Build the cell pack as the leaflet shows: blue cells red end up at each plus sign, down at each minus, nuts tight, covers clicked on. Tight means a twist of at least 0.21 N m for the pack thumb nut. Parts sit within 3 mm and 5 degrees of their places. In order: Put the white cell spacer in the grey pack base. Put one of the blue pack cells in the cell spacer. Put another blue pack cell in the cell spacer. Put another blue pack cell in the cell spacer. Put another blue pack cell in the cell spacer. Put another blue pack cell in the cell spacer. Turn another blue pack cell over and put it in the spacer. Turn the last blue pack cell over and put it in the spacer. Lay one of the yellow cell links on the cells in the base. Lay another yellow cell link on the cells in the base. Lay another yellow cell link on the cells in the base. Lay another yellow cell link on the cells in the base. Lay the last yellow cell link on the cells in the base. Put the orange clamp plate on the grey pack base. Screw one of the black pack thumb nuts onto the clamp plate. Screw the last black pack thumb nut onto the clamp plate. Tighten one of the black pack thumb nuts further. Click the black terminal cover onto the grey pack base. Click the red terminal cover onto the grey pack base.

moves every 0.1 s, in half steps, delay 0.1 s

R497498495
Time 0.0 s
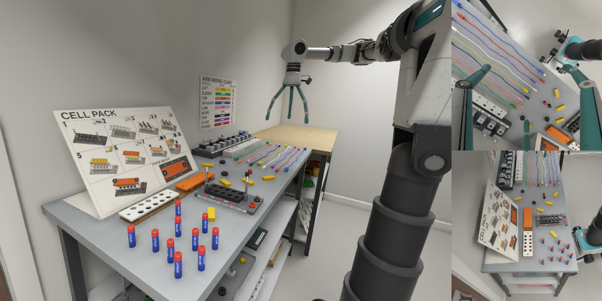C515 R573524484500600500462500407175t500404700i583548700m417548700e659445504

hold
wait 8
Rt500506500i495497500m505497500
Rt500512500i490494500m510494500
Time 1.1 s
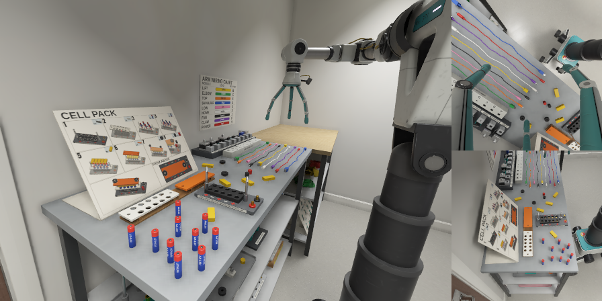C515 R573524484500600500462500407175t500404700i583548700m417548700e659445504

Rt500511500i490494500m510494500
Rt500511500i491495500m509495500
Rt500511500i490495500m510495500
Rt500511500i491495500m509495500
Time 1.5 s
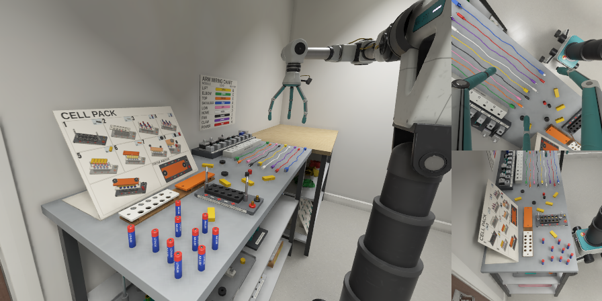C515 R573524484500600500462500407150t500418700i571541700m429541700e659445504

Rt500511500i491495500m509495500
Rt500511500i491494500m509494500
Rt500511500i491494500m509494500
Rt500511500i490494500m510494500
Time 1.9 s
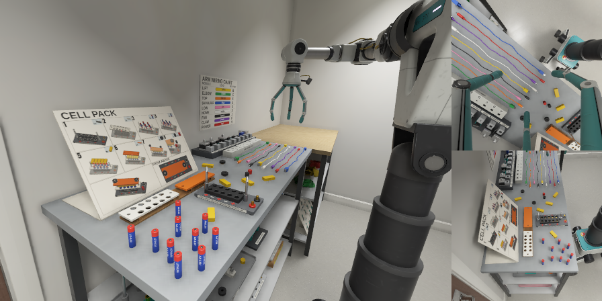C515 R573524484500600500462500407117t500436700i557533700m443533700e659445504

Rt500511500i490495500m510495500
Rt500511500i490495500m510495500
Rt500504500i495497500m505497500
Rt500516498i480488497m520488497
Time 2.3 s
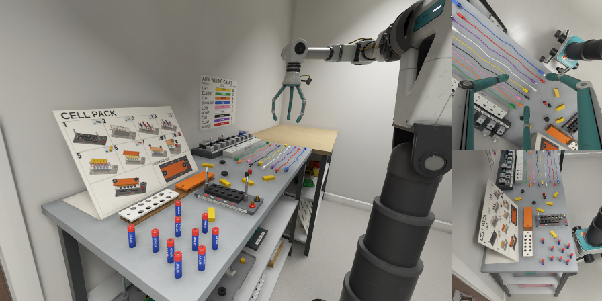C515 R573524484500600500462500407091t500449700i545526700m455526700e659445504

Rt500502500i498498500m502498500
Rt500510499i488493499m512493499
Rt500493501i508505501m492505501
hold
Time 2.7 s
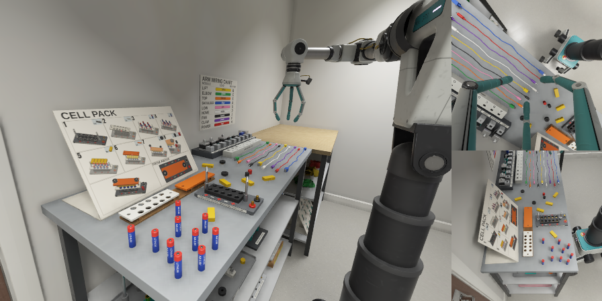C515 R573524484500600500462500407063t500460699i532518699m468518699e659445504

hold
hold
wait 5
R497496495
hold
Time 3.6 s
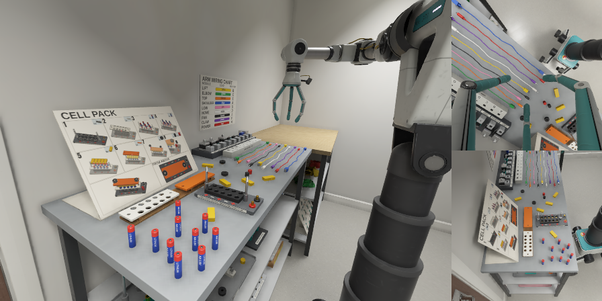C515 R573524484500600500462500407082t500452700i541524699m459524699e659445504

R496494492
hold
R497496495
hold
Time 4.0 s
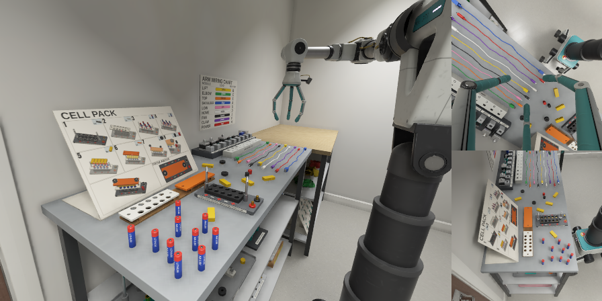C515 R573523484500600500463500407082t500452700i541524699m459524699e658443504

hold
hold
B500506500
B499519500
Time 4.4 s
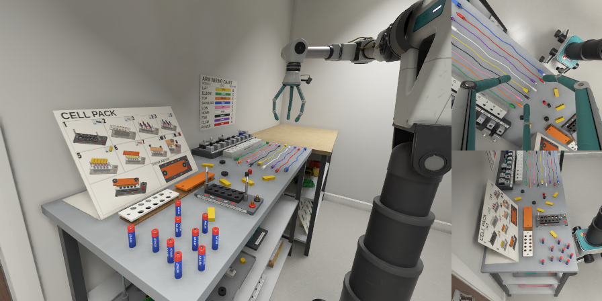C515 R573523484500600500463500407082t500452700i541524699m459524699e659444504

B498534500
B497547501
B497556501
R486494483 B496562501
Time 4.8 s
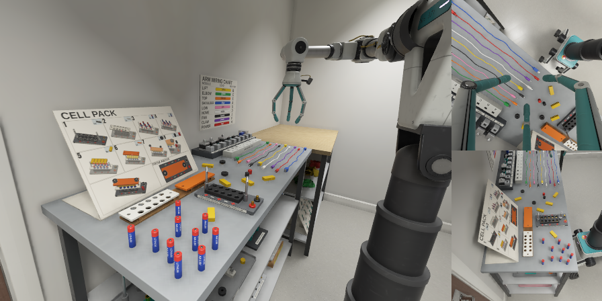C515 R569524470500600499463499407082t500452700i541524699m459524699e651440487

R485496493 B496563501
B496559501
B497553501
B498543500
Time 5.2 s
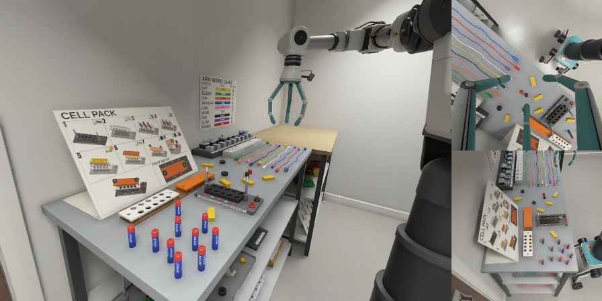C515 R560523446501600500463500407082t500452700i541524699m459524699e644439468

B498531500
R506502508 B499517500
R510502507
hold
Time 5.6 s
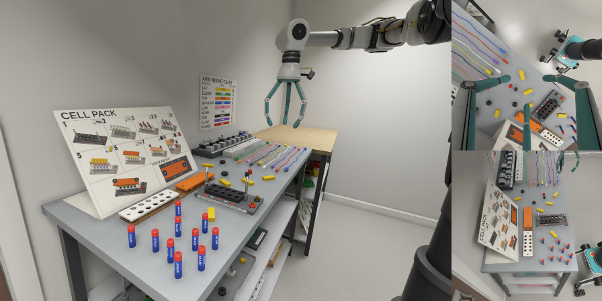C515 R554523433501600500463500407082t500452700i541524699m459524699e641444455

R508502507
hold
hold
hold
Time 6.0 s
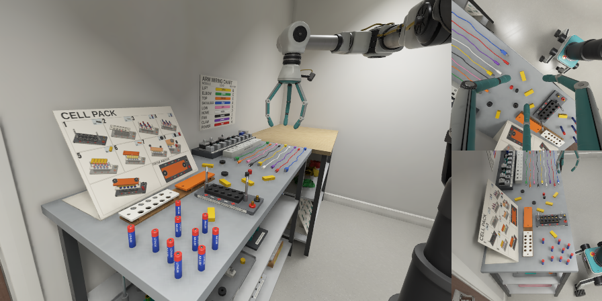C515 R556524435500600499463499407082t500452700i541524699m459524699e642445455

hold
hold
hold
hold
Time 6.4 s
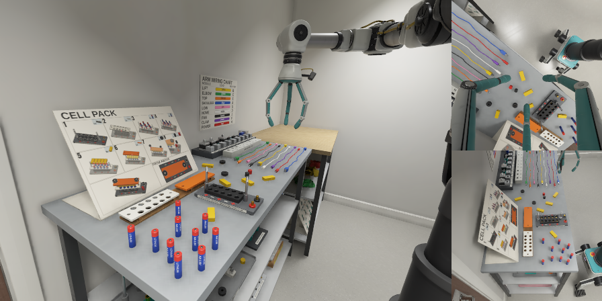C515 R556524434500600500463500407082t500452700i541524699m459524699e641443455

hold
hold
hold
R497500497497502501500
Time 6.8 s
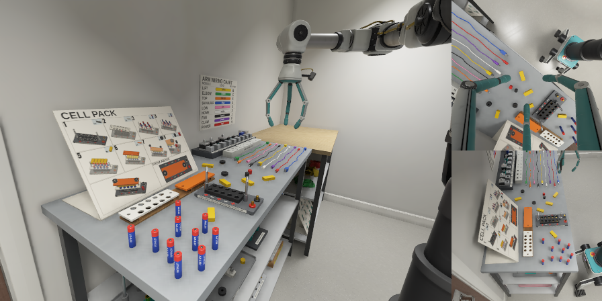C515 R556524434500600500463500407082t500452700i541524699m459524699e641444455

R495502496495502503500e506532500
R492504498492504504500e513538500
R490506499491504503500e508540500
R486508498488504505500
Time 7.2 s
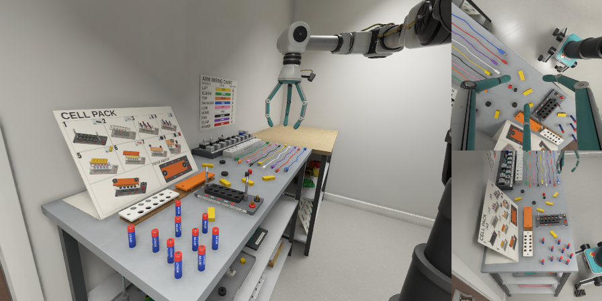C515 R555524434499600496461496408082t500452700i541524699m459524699e643447455

R482510497486504504500e508552502
R479512494486504506500
R473512492483502507500
R469514486481502509500
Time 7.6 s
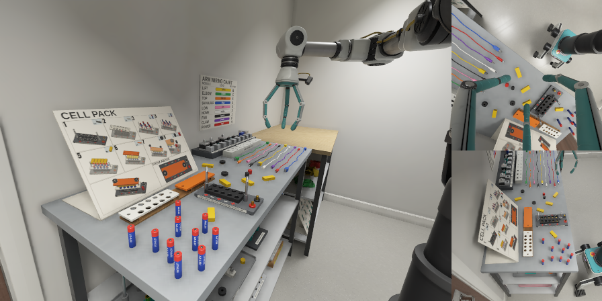C515 R552527433496599488460487409082t500452700i541524699m459524699e643453455

R461514484479500508500
R453516477478498510500
R446516473478496510500e459440504
R437516466476494511500
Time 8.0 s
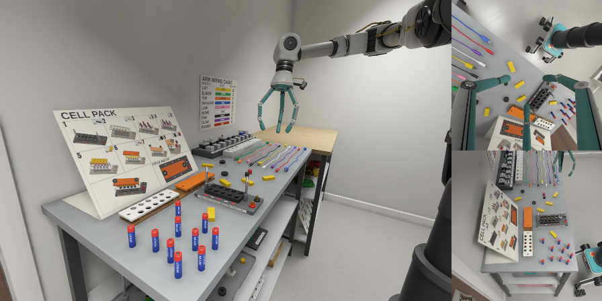C515 R545529429492597476462475411082t500452700i541524699m459524699e638441455

R433514460475492513500
R424510454475488513500
R418506446475484513500
R412502439477482512500
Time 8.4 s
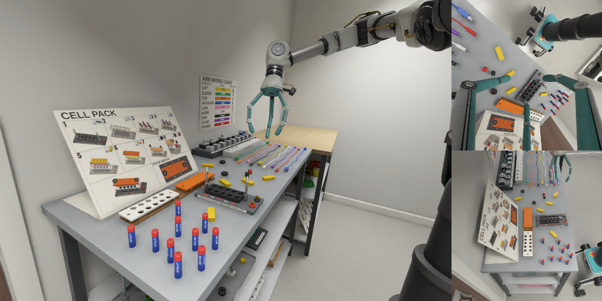C515 R534531422488592462469460414082t500452700i541524699m459524699e626434456

R406496431477478512500
R404490424479476512500
R402482417484472512500
R401476415488470513500
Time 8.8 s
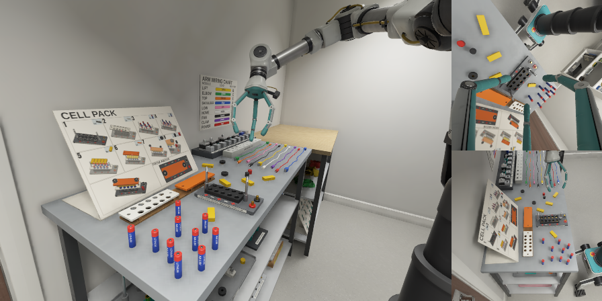C515 R518530410489586450483449416082t500452700i541524699m459524699e607430455

R402470411490468512500
R404464410495468511500
R408458411499466510500
R414454413503466509500
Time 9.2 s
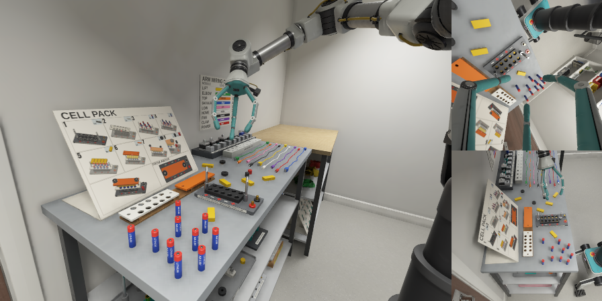C515 R503525397494584446501446416082t500452700i541524699m459524699e588427451

R419450416508466507500
R422448421510466507500
R428446428515468507500
R434446436519470506500
